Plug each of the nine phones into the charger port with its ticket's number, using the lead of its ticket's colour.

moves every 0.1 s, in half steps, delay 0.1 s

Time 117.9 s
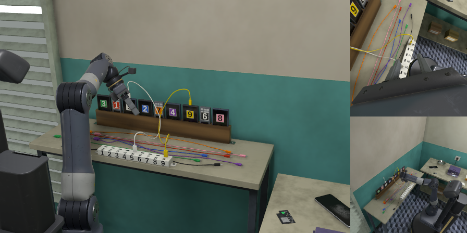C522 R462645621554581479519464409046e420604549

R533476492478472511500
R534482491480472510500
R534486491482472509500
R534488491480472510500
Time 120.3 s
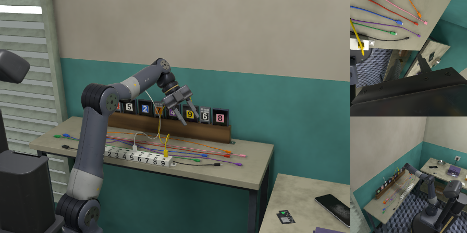C522 R516653610551579465584463540046e439610560

R554532488476474507500
R556534489476474507500
R559536490478474506500
R563538487478472506500
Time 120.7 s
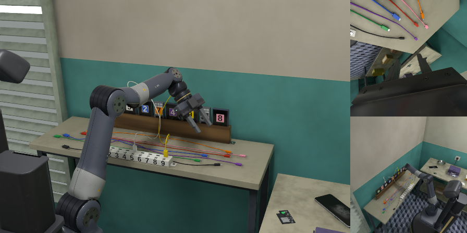C522 R526660608554575462577475559046e443612562

R563540487478472506500
R563544487480472505500
R564546486480472505500
R562550486483472506500
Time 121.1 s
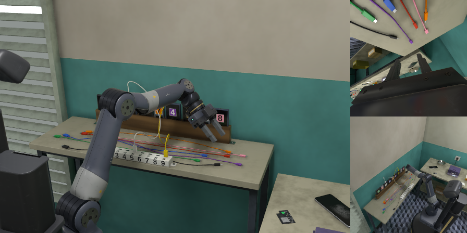C522 R543671605559572462561492579046e452617565

R553550486487476506500
R537542487490484504500
R519528493497492502500
R507512496500496500500
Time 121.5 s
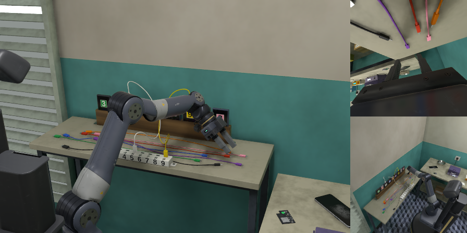C522 R551680603561571464550500586046e456620566

hold
hold
R500498500
R502500499500500500470
R506508494
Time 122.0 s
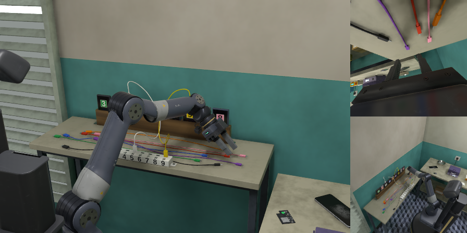C522 R552680602561571465550500587046e457620566

R511518491
R520532487
R527540483
R519534486
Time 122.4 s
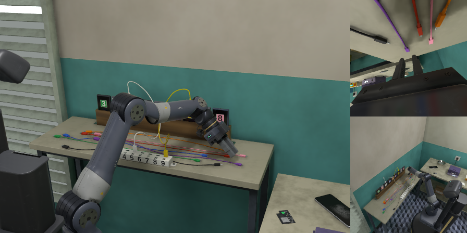C522 R555686600561571465550500587016e460622566

R507524493
R502518496
R501516497
R499508498
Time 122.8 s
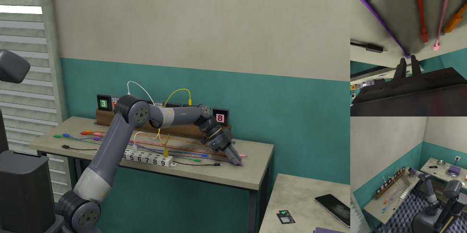C522 R557691599561571465550500587016e461623567

hold
hold
R499500498500500500484
hold
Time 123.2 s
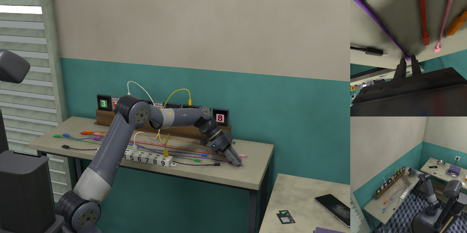C522 R557692599561571465550500587016e462623567

hold
hold
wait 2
R499488498
R495472499503502501500
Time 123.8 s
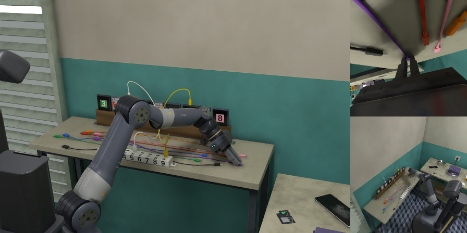C522 R557691599561571465550500587010e461623567

R485452502511508503500
R474438507519516505500
R463434513526518508500
R457434522529518508500
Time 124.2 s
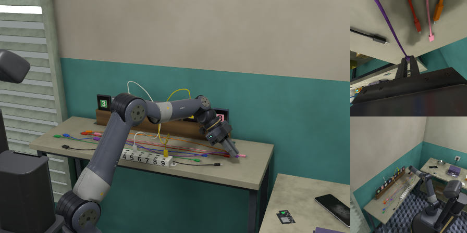C522 R553681600557576468557493582010e459620565

R454438528529518508500
R453442531530520507500
R454442535530518507500
R453444538530516507500
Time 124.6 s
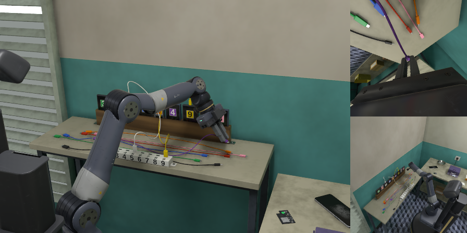C522 R542666608548586480569477568010e453615562

R452446541530518507500
R453448543530518507500
R453448545530516507500
R454448547531516509500
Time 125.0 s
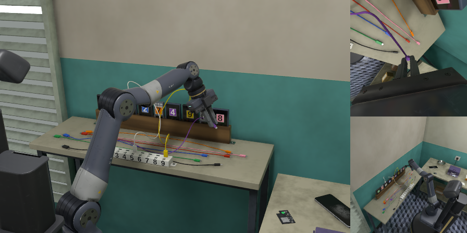C522 R531655618541591495579467552010e449613561

R455452549531516509500
R456454550530516507500
R452454553530518507500
R453456554531516509500
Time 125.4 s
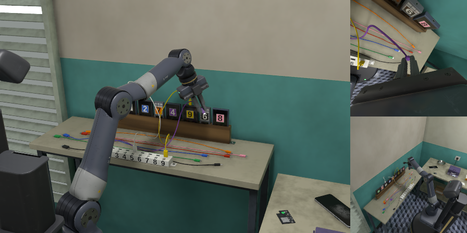C522 R521645629536593512586462533010e447613561

R453458554531516509500
R455462553530516510500
R456464555531516512500
R457468557531516512500
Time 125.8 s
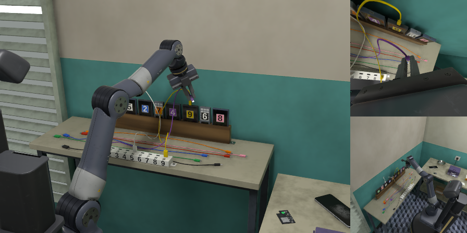C522 R513637640532591526592463516010e445612562

R457470559531516512500
R456476558531514512500
R459484556531514512500
R461490555530514514500
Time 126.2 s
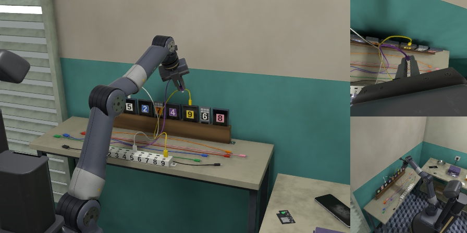C522 R502631655528585546596471495010e441612563

R463500555530516514500
R466512551528516516500
R472530546527516517500
R480546540525518518500
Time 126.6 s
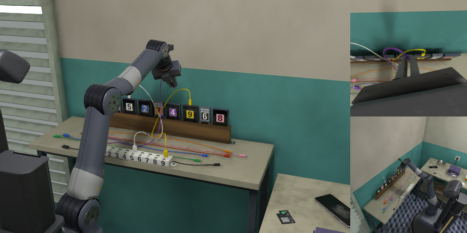C522 R495634666525577559597486478010e438610562

R490562530522520517500
R500568519516518514500
R506556513510514508500
R508534509507510503500
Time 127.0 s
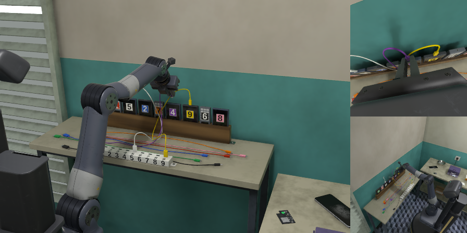C522 R494648672526571565593499464010e437610561

R505512504
R500502500
hold
hold
R501504497
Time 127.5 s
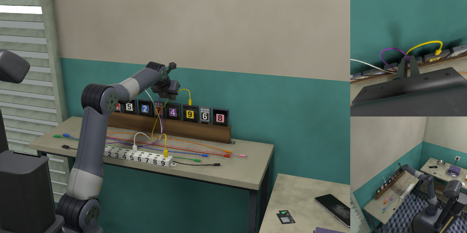C522 R495649673527570566593500462010e437610561

R500510496502502499500
R500510496
R501508497500500500500
R501508497
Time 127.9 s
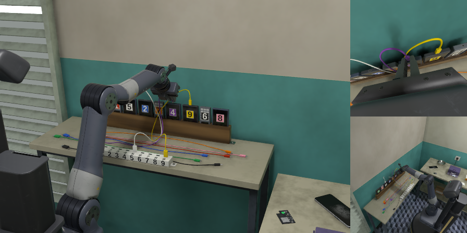C522 R495651672528570566592500462010e436609561

R499508498
R499508498
hold
hold
R500514500497500502500
